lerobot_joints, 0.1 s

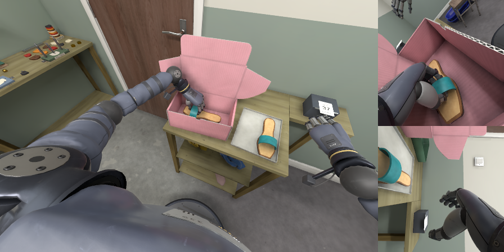R joints 11 66 -28 126 -3 -39 14, 553 -310 160, 75 -39 -54, 60 74 29, 75, tips 15 2 125, 21 92 126, 4 92 125, -12 93 122, -27 93 108. L joints 51 37 -50 73 91 -75 -75, 580 189 32, 10 -2 -99, 6 100 -2, 9, tips 16 -32 122, 22 -60 124, 4 -51 124, -12 -58 121, -27 -60 109. Torso joints 664. Base. Camera 117 28 585, 53 23 -81, 39 -92 0
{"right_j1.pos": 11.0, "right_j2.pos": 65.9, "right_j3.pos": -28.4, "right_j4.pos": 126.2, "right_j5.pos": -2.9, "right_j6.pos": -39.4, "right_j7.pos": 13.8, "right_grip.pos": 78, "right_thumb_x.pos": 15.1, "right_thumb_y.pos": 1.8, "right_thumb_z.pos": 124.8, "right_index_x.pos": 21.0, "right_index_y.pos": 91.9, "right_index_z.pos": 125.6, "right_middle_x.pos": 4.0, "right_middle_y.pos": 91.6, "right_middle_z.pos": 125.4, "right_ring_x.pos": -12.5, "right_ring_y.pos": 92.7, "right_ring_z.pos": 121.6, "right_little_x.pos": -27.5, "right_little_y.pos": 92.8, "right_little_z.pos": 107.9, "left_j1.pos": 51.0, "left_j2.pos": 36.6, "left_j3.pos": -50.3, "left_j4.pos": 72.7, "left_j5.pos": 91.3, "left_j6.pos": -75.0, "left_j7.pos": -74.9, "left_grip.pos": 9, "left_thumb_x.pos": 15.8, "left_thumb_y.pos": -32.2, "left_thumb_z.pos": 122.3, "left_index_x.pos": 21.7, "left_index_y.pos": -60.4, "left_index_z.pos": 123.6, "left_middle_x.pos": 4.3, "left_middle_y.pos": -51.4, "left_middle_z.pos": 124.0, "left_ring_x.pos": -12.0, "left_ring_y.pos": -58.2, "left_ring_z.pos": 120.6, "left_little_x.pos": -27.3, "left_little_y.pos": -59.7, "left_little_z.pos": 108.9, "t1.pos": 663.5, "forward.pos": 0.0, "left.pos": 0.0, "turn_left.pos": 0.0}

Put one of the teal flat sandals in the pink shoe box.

{"right_j1.pos": 20.1, "right_j2.pos": 59.8, "right_j3.pos": -34.7, "right_j4.pos": 124.1, "right_j5.pos": 9.4, "right_j6.pos": -51.6, "right_j7.pos": 26.1, "right_grip.pos": 78, "right_thumb_x.pos": 15.1, "right_thumb_y.pos": 1.3, "right_thumb_z.pos": 124.9, "right_index_x.pos": 21.0, "right_index_y.pos": 92.3, "right_index_z.pos": 125.6, "right_middle_x.pos": 4.0, "right_middle_y.pos": 91.4, "right_middle_z.pos": 125.3, "right_ring_x.pos": -12.5, "right_ring_y.pos": 92.5, "right_ring_z.pos": 121.7, "right_little_x.pos": -27.2, "right_little_y.pos": 93.2, "right_little_z.pos": 108.0, "left_j1.pos": 51.1, "left_j2.pos": 36.6, "left_j3.pos": -50.3, "left_j4.pos": 72.8, "left_j5.pos": 91.3, "left_j6.pos": -75.1, "left_j7.pos": -74.7, "left_grip.pos": 0, "left_thumb_x.pos": 15.3, "left_thumb_y.pos": -43.1, "left_thumb_z.pos": 119.6, "left_index_x.pos": 21.3, "left_index_y.pos": -53.5, "left_index_z.pos": 121.5, "left_middle_x.pos": 4.4, "left_middle_y.pos": -50.2, "left_middle_z.pos": 123.5, "left_ring_x.pos": -11.7, "left_ring_y.pos": -56.5, "left_ring_z.pos": 119.9, "left_little_x.pos": -25.2, "left_little_y.pos": -58.9, "left_little_z.pos": 108.7, "t1.pos": 662.5, "forward.pos": 0.1, "left.pos": 0.0, "turn_left.pos": 0.0}
